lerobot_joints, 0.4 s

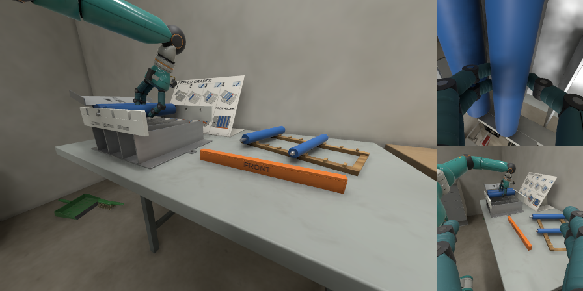R joints 37 41 50 139 125 -82 73, 329 -207 1064, 26 96 -7, 97 -26 4, 126, tips 0 -75 146, 12 74 147, -12 74 147. L joints 120 97 -96 92 84 -102 117, 458 553 883, -23 44 -87, 8 -88 -47, 37, tips 0 27 144, 12 -27 146, -12 -27 146. Torso joints 352. Base. Head 34 17. Camera 168 53 917, 79 54 -30, 56 -83 0
{"right_j1.pos": 37.2, "right_j2.pos": 41.2, "right_j3.pos": 50.5, "right_j4.pos": 139.0, "right_j5.pos": 124.5, "right_j6.pos": -81.9, "right_j7.pos": 73.4, "right_grip.pos": 100, "right_thumb_x.pos": 0.0, "right_thumb_y.pos": -74.9, "right_thumb_z.pos": 145.6, "right_index_x.pos": 11.5, "right_index_y.pos": 73.6, "right_index_z.pos": 146.7, "right_middle_x.pos": -11.5, "right_middle_y.pos": 73.6, "right_middle_z.pos": 146.7, "left_j1.pos": 119.7, "left_j2.pos": 96.9, "left_j3.pos": -95.9, "left_j4.pos": 92.5, "left_j5.pos": 83.9, "left_j6.pos": -102.4, "left_j7.pos": 116.7, "left_grip.pos": 29, "left_thumb_x.pos": 0.0, "left_thumb_y.pos": 26.5, "left_thumb_z.pos": 144.4, "left_index_x.pos": 11.5, "left_index_y.pos": -26.8, "left_index_z.pos": 146.4, "left_middle_x.pos": -11.5, "left_middle_y.pos": -27.4, "left_middle_z.pos": 146.3, "t1.pos": 351.9, "forward.pos": 0.0, "left.pos": 0.0, "turn_left.pos": 0.0, "pan.pos": 34.3, "tilt.pos": 17.5}

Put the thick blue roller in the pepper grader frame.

{"right_j1.pos": 37.2, "right_j2.pos": 41.2, "right_j3.pos": 50.5, "right_j4.pos": 138.9, "right_j5.pos": 124.6, "right_j6.pos": -81.9, "right_j7.pos": 73.4, "right_grip.pos": 100, "right_thumb_x.pos": 0.0, "right_thumb_y.pos": -74.9, "right_thumb_z.pos": 145.6, "right_index_x.pos": 11.5, "right_index_y.pos": 73.6, "right_index_z.pos": 146.8, "right_middle_x.pos": -11.5, "right_middle_y.pos": 73.6, "right_middle_z.pos": 146.8, "left_j1.pos": 119.5, "left_j2.pos": 95.4, "left_j3.pos": -95.6, "left_j4.pos": 90.4, "left_j5.pos": 83.9, "left_j6.pos": -102.4, "left_j7.pos": 116.1, "left_grip.pos": 17, "left_thumb_x.pos": 0.0, "left_thumb_y.pos": -10.5, "left_thumb_z.pos": 126.9, "left_index_x.pos": 11.5, "left_index_y.pos": 5.2, "left_index_z.pos": 132.4, "left_middle_x.pos": -11.5, "left_middle_y.pos": 4.6, "left_middle_z.pos": 133.3, "t1.pos": 351.9, "forward.pos": 0.0, "left.pos": 0.1, "turn_left.pos": 0.0, "pan.pos": 34.2, "tilt.pos": 17.5}
